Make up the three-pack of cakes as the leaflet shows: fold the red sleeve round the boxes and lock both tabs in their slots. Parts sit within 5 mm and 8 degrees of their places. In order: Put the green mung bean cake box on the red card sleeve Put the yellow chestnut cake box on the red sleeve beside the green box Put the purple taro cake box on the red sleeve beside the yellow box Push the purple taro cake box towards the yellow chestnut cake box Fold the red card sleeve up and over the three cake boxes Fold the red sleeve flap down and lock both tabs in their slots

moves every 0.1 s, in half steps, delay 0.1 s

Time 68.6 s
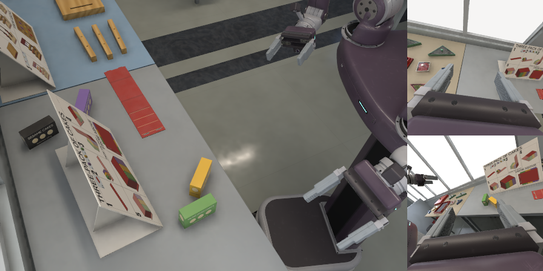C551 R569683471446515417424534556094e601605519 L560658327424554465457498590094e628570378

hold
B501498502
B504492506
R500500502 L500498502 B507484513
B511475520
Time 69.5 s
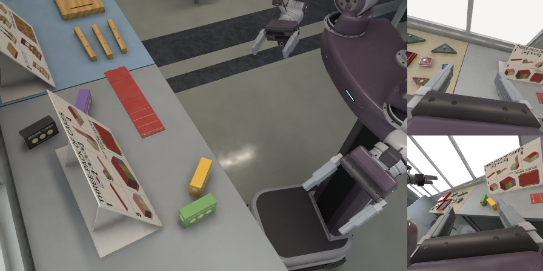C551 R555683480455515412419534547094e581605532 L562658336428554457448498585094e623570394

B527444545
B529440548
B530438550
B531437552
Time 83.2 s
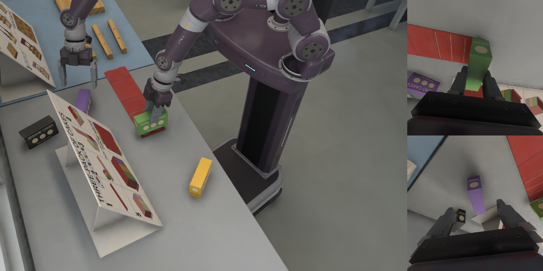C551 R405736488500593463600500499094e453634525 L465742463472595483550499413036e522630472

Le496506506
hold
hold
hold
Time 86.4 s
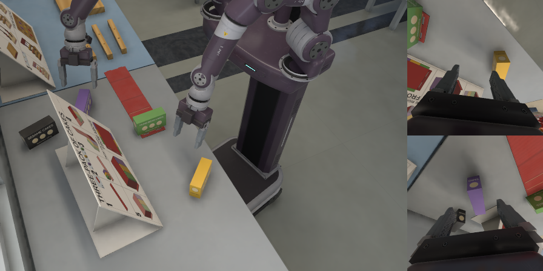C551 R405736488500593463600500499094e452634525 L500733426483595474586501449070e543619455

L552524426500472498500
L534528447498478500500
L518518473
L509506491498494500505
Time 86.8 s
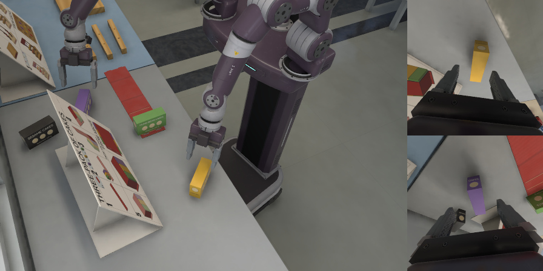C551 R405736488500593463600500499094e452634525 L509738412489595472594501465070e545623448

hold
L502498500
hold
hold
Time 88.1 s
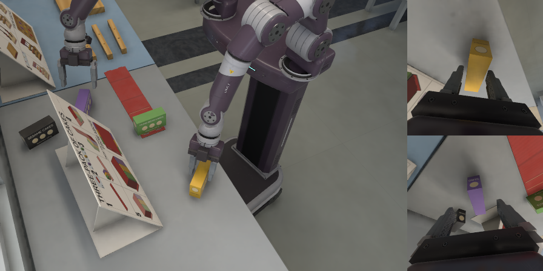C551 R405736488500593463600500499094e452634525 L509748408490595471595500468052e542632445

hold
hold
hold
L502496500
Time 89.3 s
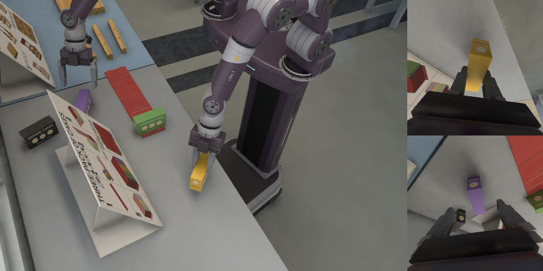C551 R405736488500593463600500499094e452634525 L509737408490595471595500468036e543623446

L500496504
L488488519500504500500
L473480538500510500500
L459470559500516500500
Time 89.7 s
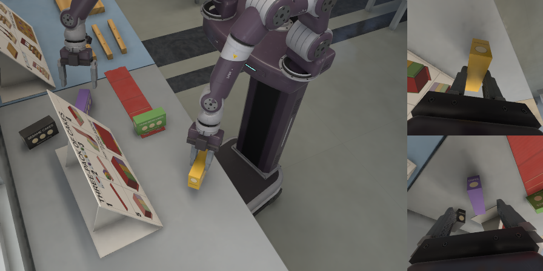C551 R405736488500593463600500499094e452634525 L507736411490595471594500466036e543622447

L448464572500520500500
L443462578500522500500
L441460579500522500500
L441460579502522500500
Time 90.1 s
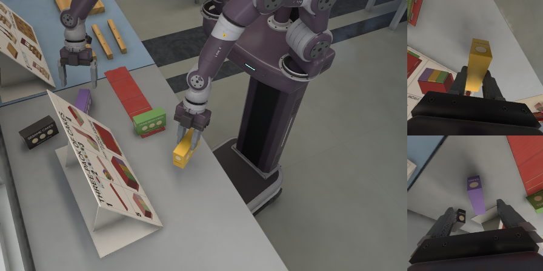C551 R405736488500593463600500499094e452634525 L494728428486595472587499451036e539616458

L441462579502522500500
L441462579502524500500
L441462579502524502500
L443462580502522502500
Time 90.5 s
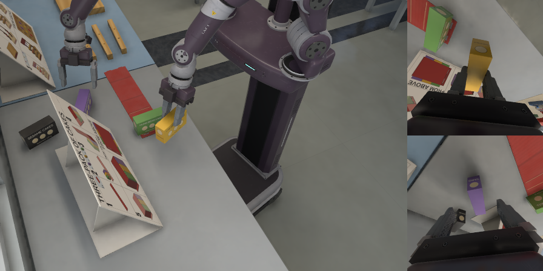C551 R405737488500593463600500499094e452634525 L482721443482595475579499439036e537613465

L443462580500522500500
L439464579500522500500
L439474581502524500500
L441494581502524502500
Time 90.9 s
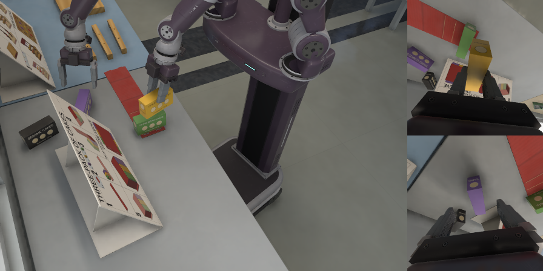C551 R405736488500593463600500499094e452634525 L468713462478595479566499425036e533612475

L443516578502524502500
L453546564502522500500
L466574549502518500500
L482592529502514502500
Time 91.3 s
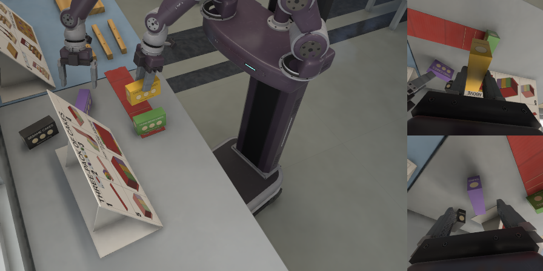C551 R405736488500593463600500499094e452634525 L458722477476596483554499416036e524622481

L493596513500510502500
L500584504500506502500
L504562502
L504534500
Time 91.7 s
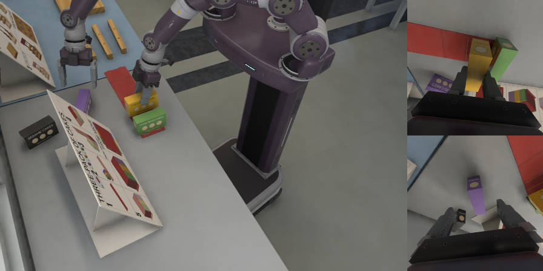C551 R405737488500593463600500499094e453634525 L456739478475595484550499413036e519632482

hold
hold
hold
hold
L504510496
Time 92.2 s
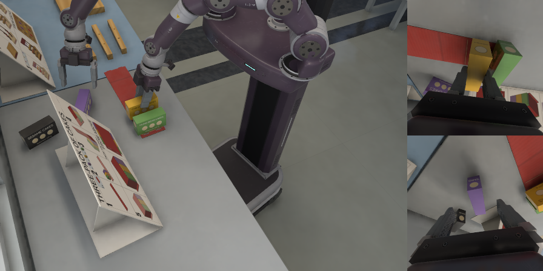C551 R405736488500593463600500499094e453634525 L456742479474595484550499413036e518635482

L506524495500502502500
L506526495
L504520498500502500505
L504510500
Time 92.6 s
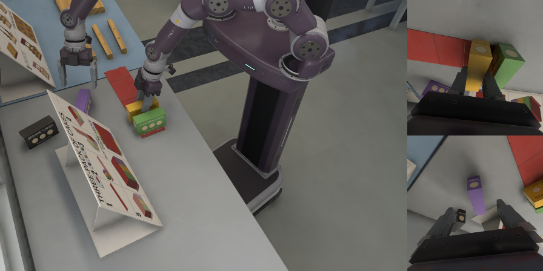C551 R405736488500593463600500499094e453634525 L457746478473595485549500413037e517638482

hold
hold
R507512487500498500487 L508470503
R510530473500498502470 L514440505
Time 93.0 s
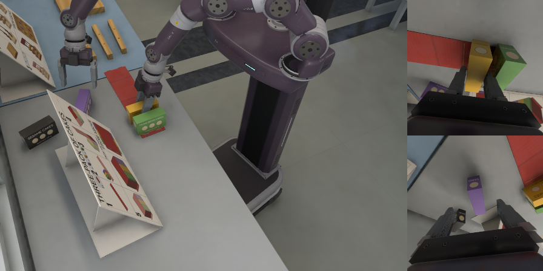C551 R405737488500593463600500500094e453634525 L457747478474595485549499413041e516639482

R511540469 L522416502500502500500
R508542471500500502488 L531406492500506498505
R506538474 L545420466502510494500
R503532482500500500500 L557448436503512492509
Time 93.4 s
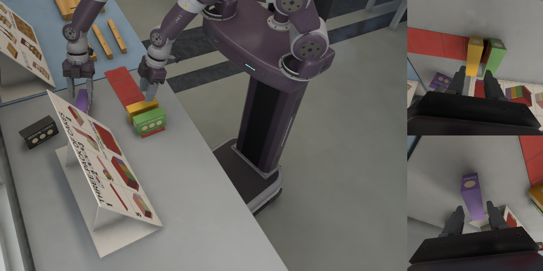C551 R406746481500593463600500501052e452641521 L462729477473595486546500411046e523626481

R501518490 L563478415501512492500
R502504496500500502482 L564498407501514492505
L564506405501514492500
L564506405500514494505
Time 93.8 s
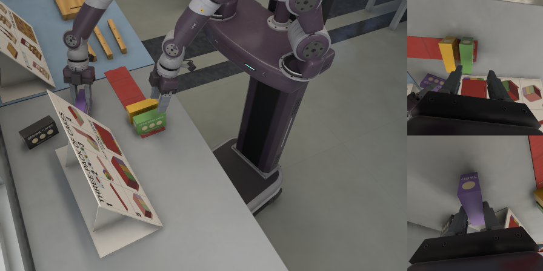C551 R406749479500593463600500501036e451645519 L475726457477597490536499407057e531615468

L564506405500514494500
L564506403501514492505
L566506403501514492500
R502492500 L564506403500514494505
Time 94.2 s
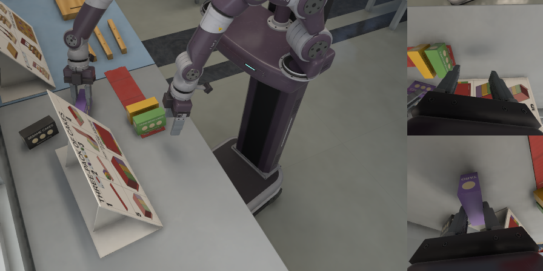C551 R406749479500593463600500501036e451645519 L488728436480598493525499403067e535613455

R502472500 L564506403500514494500
R506450502500502500500 L564506403500516494505
R524446506500514500500 L566506405501516492500
R542454507498526500500 L566506405501514492505
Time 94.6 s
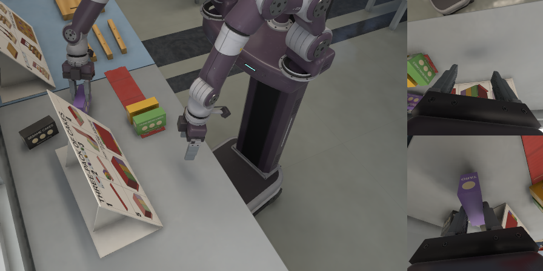C551 R407743480499593463600500499036e452641520 L498729418483598496515499401077e540614445

R551472508498532500500 L566508403500514494500
R553488510500536498500 L564508403498514494505
R555496513500536498500 L564508403498514494500
R553496512500536498500 L564506405501514492505
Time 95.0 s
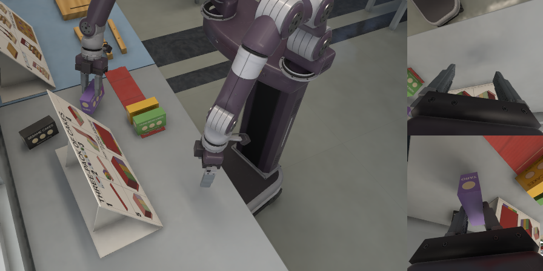C551 R417738482490593464597500474036e459629520 L511731398487599499505499400087e546618432

R547496512500530498500 L564506405501514492500
R537498511500522500500 L562506407498514494503
R521498508500512500500 L553506420498512496500
L541504439498508496500
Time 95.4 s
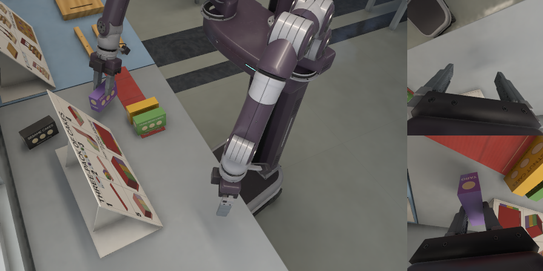C551 R426738484483593467589501455036e466624519 L524732378491600501494500400094e552624421

L525502466498504496500
hold
hold
hold
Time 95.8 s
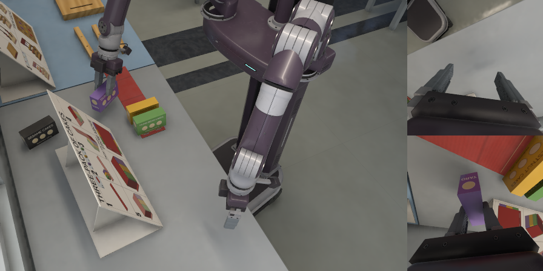C551 R426738484483593467589500455036e466623519 L528733371493600501491500400094e555627416

hold
hold
L500498502
hold
hold
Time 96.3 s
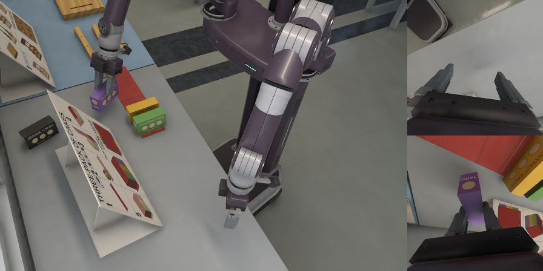C551 R426738484483593467589500455036e466623519 L528733372493600500491500400094e555627416

hold
R504498500
R504498496 B500499499
R505498492 B499498498
R505498488500498500500 L500498502 B499496496
R507498485 B498495495
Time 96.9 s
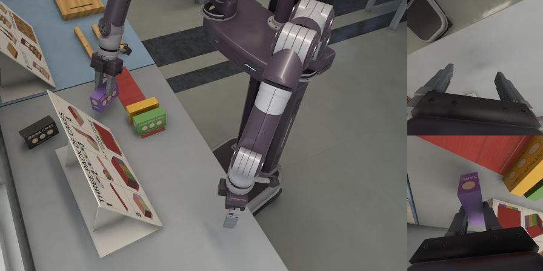C551 R426738483483593467589500455036e466624519 L527733372493600501491500400094e554627417

R510498481498498500500 B498494494
R510498475498496500500 B497494493
R513498469 B497493492
R515498465500496500500 B496491490
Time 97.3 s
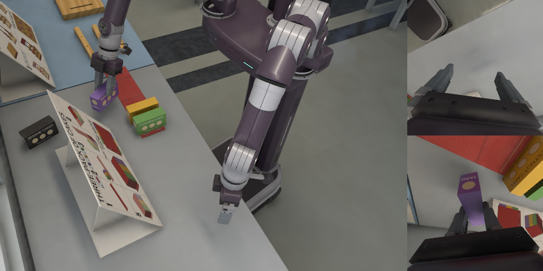C551 R426738483483593467589500455036e466624520 L523733375493600501489500401094e551627419

R515496461500496500500 B496490489
R515498459500494500500 B496489489
R516498455498494500500 B496489488
R518498451498494500500 B495488487
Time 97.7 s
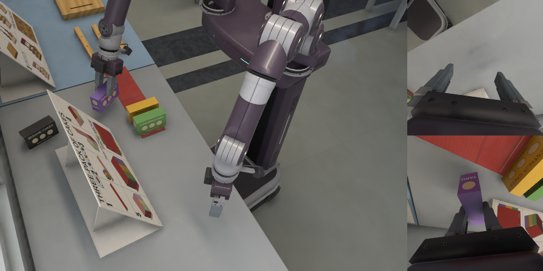C551 R426738483484593468589500455036e466625522 L517733381493600501486500401094e545627425

R520496447 B495487486
R521494446500494500500 B495486485
R521496444500492500500 B494486484
R521498442498492500500 B494485484
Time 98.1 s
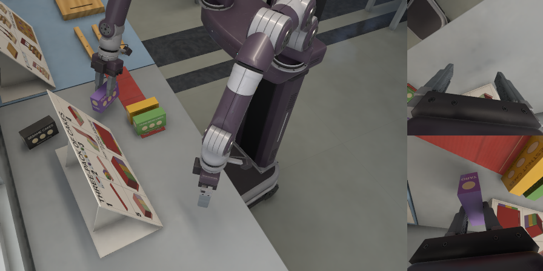C551 R426738483484593468589500455036e466625524 L510733388493600501482500402094e541627430

R521498442498494502500 B494485483
R523496440498494500500 B494484483
R523496436498494500500 B494484483
R523496436498492500500 B494484483
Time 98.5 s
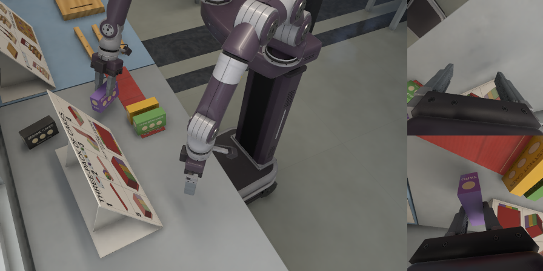C551 R426738483484593467589500455036e467627529 L500733399493600501477500403094e533627440

R524496434498492500500 B493484482
R523496436500494500500 B493484482
R523496438500494502500 B494484482
R523496436498492500500 B494484483
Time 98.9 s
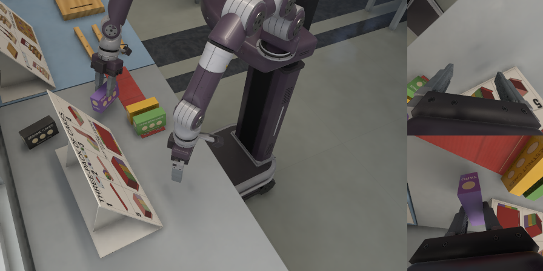C551 R426738483484593468589500455036e468630532 L493733408493600502472500404094e528627447

R523496436498492500500 B494484483
R521496438498494500500 B494485483
R523496440498494500500 B494485483
R523496444498494500500 B494485484
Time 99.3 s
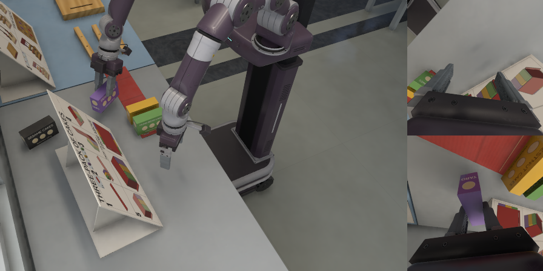C551 R426738483484593467589500455036e470635538 L484733420494600502467500406094e520627458

R521496446500494502500 B494486485
R518496447500494502500 B494486485
R520496449498494500500 B495487486
R520496453498494500500 B496488487
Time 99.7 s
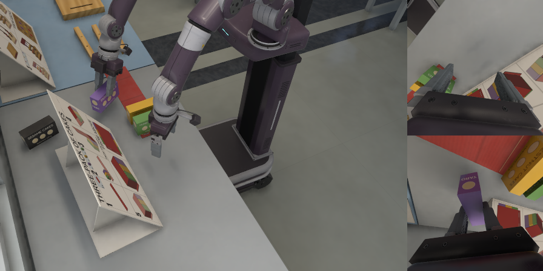C551 R426738483483593468589501455036e472640543 L477733430494600502463500407094e515627466

R516496457498494500500 B496489488
R515496459 B496489489
R515496465500496500500 B496490490
R513496469 B496492490
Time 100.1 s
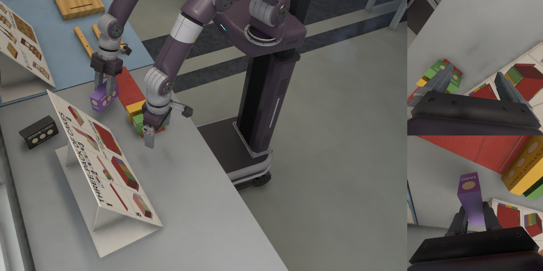C551 R426738483484593467589500455036e473644546 L473733437494600503460500408094e513627471

R510496473498496502500 B497493491
R512498475 B498493493
R510498479498498500500 B498494495
R505498486500498500500 B498496495
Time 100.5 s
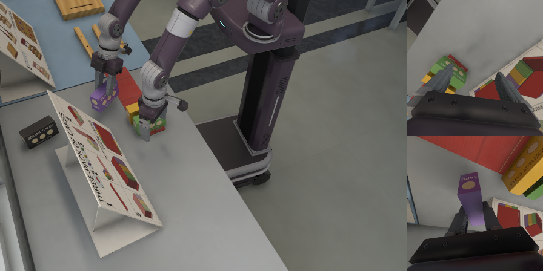C551 R426738483483593467589500455036e474648549 L470733442494600503457500410094e510627475

R505496492500498500500 B499497496
R504496494
hold
hold
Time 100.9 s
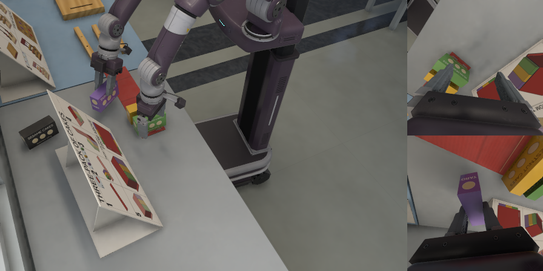C551 R426738483483593467589500455036e474651550 L468733445494600503456500410094e509627477

hold
hold
hold
R515500507500508500500
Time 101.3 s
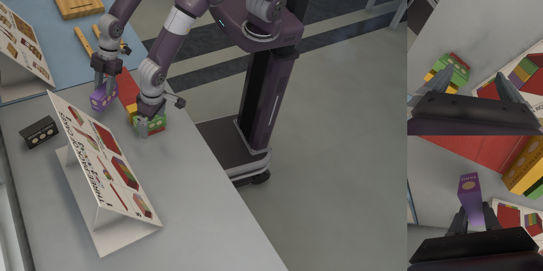C551 R426738483483593467589500455036e474651550 L468733445494600503457500410094e509627477

R529502510500520500500
R543504514500530500500
R551506516500534500500
R555506517498536500500
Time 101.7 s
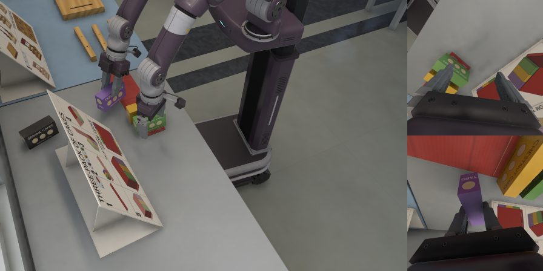C551 R432739485478593471581500441036e478646549 L468733445494600503457500410094e509627477

R557506517498538498500
R557508517500538498500
R553508516500536498500
R547506516500532500500
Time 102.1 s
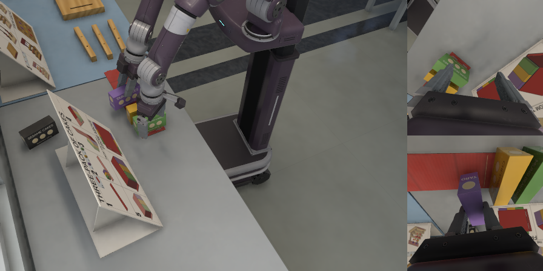C551 R445741489470593478559500419036e487639545 L468733445494600503456500410094e509627477

R537504513500524500500
R521500510500514500500
hold
R502498504
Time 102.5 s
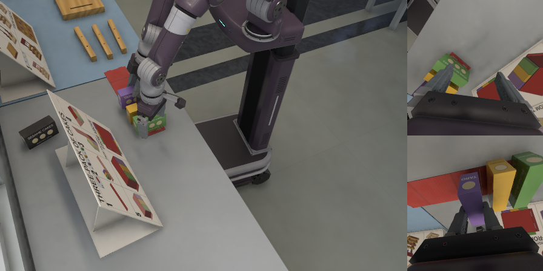C551 R450742490467593482550501413036e490638544 L468733445494600503457500410094e509627477

R502498502500500498500
R502498502
hold
hold
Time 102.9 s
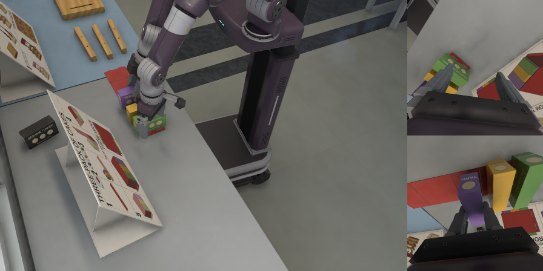C551 R450742490468593482550500413036e490638544 L468733445494600503457500410094e509627477

hold
R502496504
R502496506
hold
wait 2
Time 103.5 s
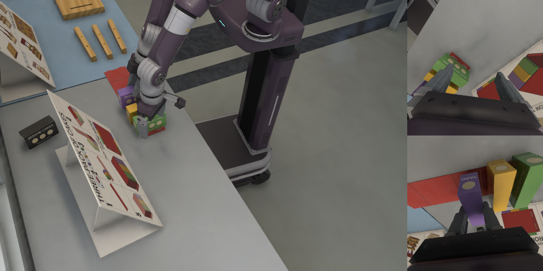C551 R450742491468593482550500413036e490638544 L468733445494600503457500410094e509627477

R510514501
R516532497498502502500
R514536497
R508528499500500500505
R504514502
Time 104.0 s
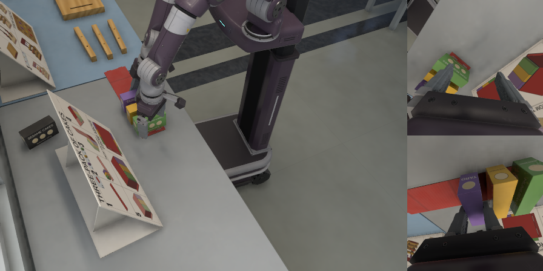C551 R452748490468593482549500413038e491643542 L468733445494600503457500410094e509627477

hold
hold
R502498502
R502494502
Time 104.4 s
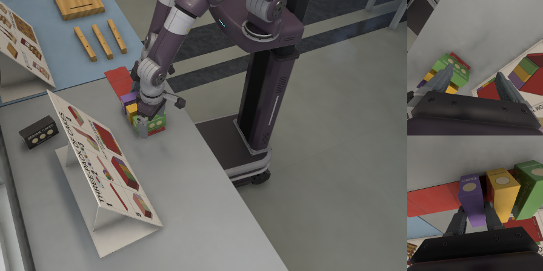C551 R452750490468593482549500413041e491644542 L468733445494600503457500410094e509627477

R502472502
R502446504
R497438510
R494448520498500500479
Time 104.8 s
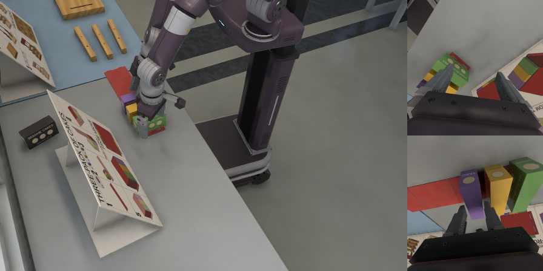C551 R452741490468593482549500413041e492637544 L468733445494600503457500410094e509627477

R487472533491496489500
R480498545486492481477
R478516542484490481500
R481526537485492483500
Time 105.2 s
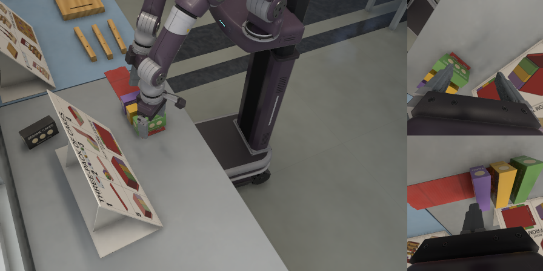C551 R449739497479594472552487416000e485631550 L468733445494600503457500410094e509627477

R486536529489494487500
R495554514493496491500
R504568498
R511564487
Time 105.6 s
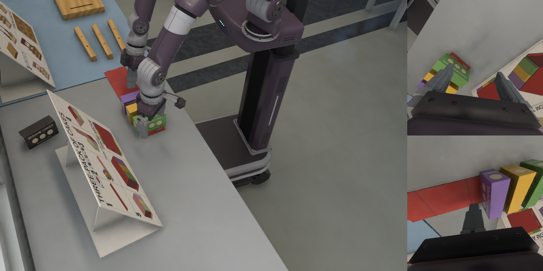C551 R447751500486593467553479418000e479639552 L468733445494600503457500410094e509627477

R516548479
R518524473
R518504471
R518498471
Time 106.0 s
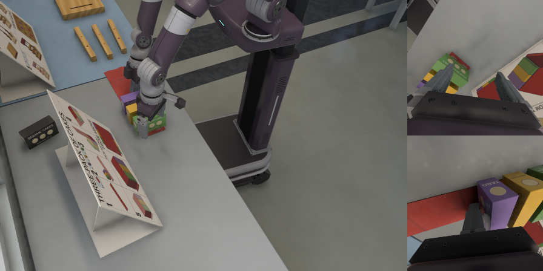C551 R450757495486593467553479418000e481646547 L468733445494600503457500410094e509627477

R518498473
R518498473
R516496475
R509498487
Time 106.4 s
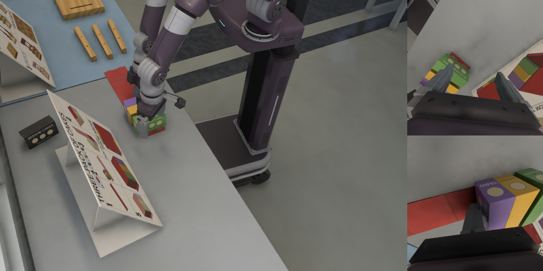C551 R453758489486593467553479418000e484648545 L468733445494600503457500410094e509627477

R504496496
hold
hold
L503522514502504506474
L504550526505508510460
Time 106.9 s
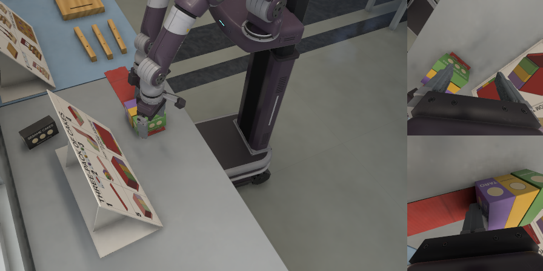C551 R454757488486593467553479418000e484648544 L468733445493600503456500410094e509628477

L503576536509510515460
L503588542510512519460
L505580541510512519460
L506562531507508517484
